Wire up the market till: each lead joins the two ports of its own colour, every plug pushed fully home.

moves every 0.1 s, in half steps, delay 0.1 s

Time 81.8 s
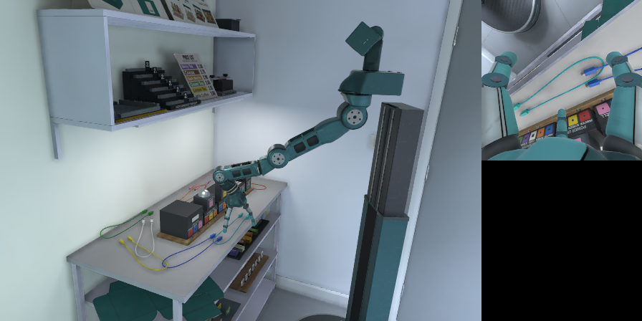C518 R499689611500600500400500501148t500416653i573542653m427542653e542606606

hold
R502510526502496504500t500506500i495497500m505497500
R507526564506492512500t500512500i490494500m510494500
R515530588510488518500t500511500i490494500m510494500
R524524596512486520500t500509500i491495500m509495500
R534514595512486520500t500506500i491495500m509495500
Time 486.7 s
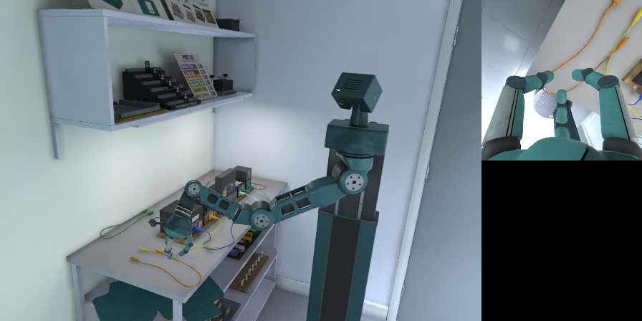C518 R443678527480597510531496595031t500478653i523513653m479512653e523644539

R485464412510476514500i495497500m504498500
R487464412510476514500t500507497i493496496m508495496
R487462412510474514500t500501500i498499500m502499500
R487464414510474514500
R487466420510476514500
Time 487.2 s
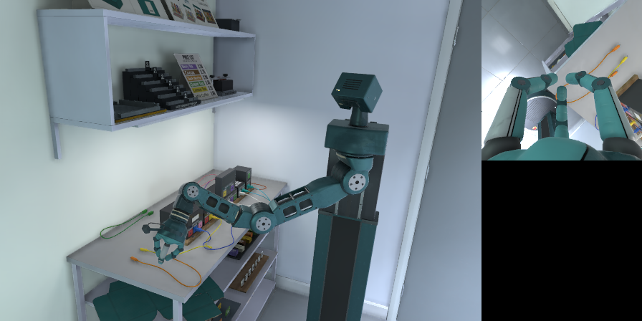C518 R439668503464592513508489599017t500483652i515509651m486508652e521639524

R493478450506486508500
hold
hold
hold
hold
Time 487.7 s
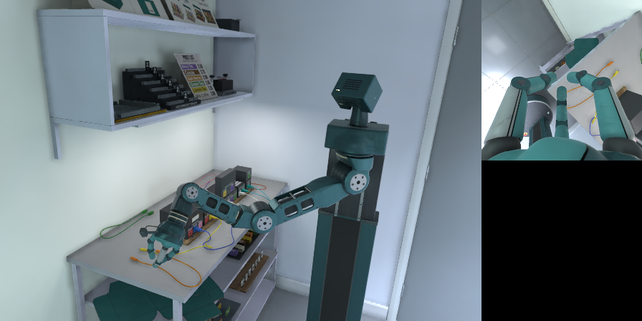C518 R438664494458590513500486599020t500481653i516509653m484509653e521635518

hold
B500500494
B500500484
B500500472
B500500461
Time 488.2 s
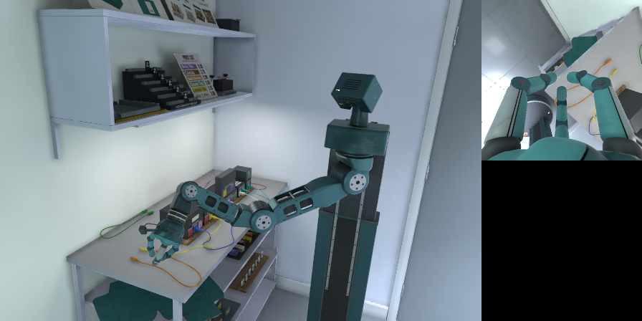C518 R436664499459590514503486599020t500481653i516509653m484509653e520635520

R498500504 B500500451
B500500443
B500500436
B500500430
R500500502 B500500426
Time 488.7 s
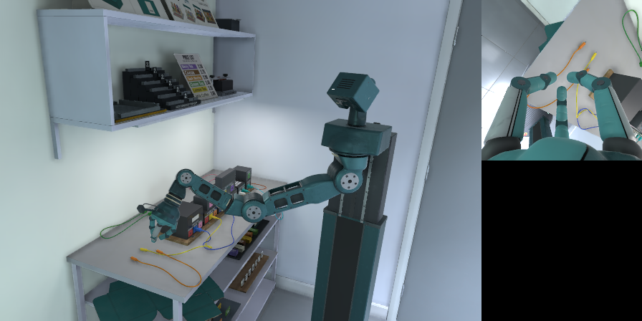C518 R428664536463590523523486596020t500481653i516509653m484509653e515635537

B500500424
B500500423
B500500423
B500500426
B500500431
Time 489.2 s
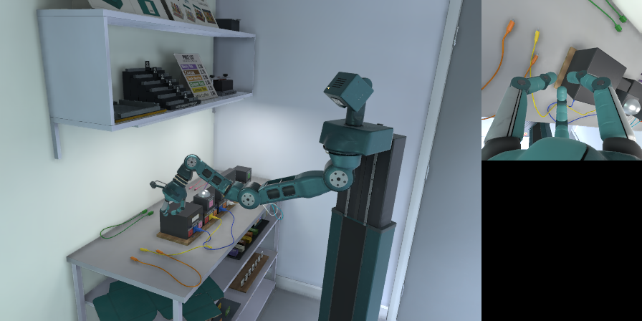C518 R430664589471590532550486585020t500481653i516509653m484509653e513635564

B500500437
B500500444
B500500452
R500498496 B500500462
B500500473
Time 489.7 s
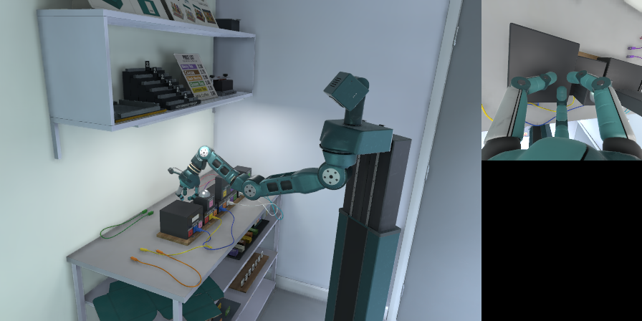C518 R442664626479590538568486572020t500481653i516509653m484509653e518635585

R500500496 B500500485
R498500496
R498500496
hold
hold
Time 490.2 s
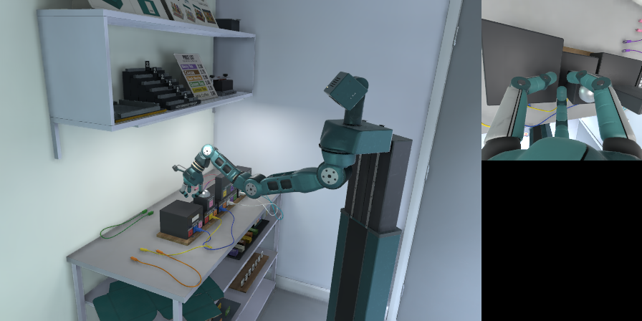C518 R444664632480590539570486570020t500481653i516509653m484509653e520635589

hold
R481496462506490502500
R459494421512478506500
R452494403516474508500
R452494405516474508500
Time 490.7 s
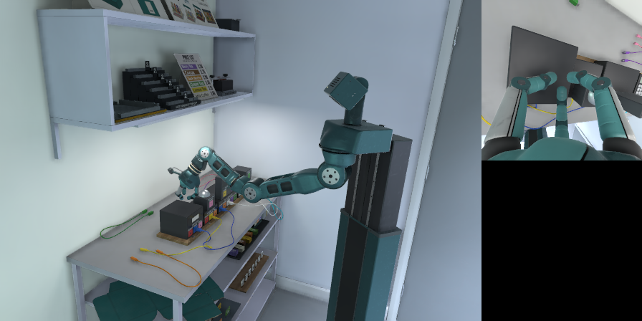C518 R438663621473587541563484576020t500481653i516509653m484509653e518638585

R453494407516474508500
R455492409514474508500
R455492409514474506500
R453492407516476508500
R455494407516476508500
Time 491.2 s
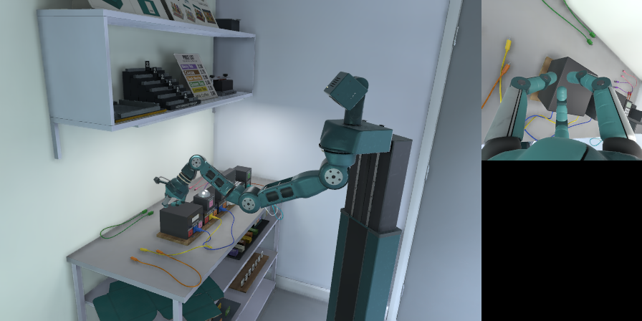C518 R425661595457578545544475586020t500481653i516509653m484509653e514642570

R457494407514474508500
R457494409514474508500
R457492409516474510500
R457492407516474510500
R459494413514476508500
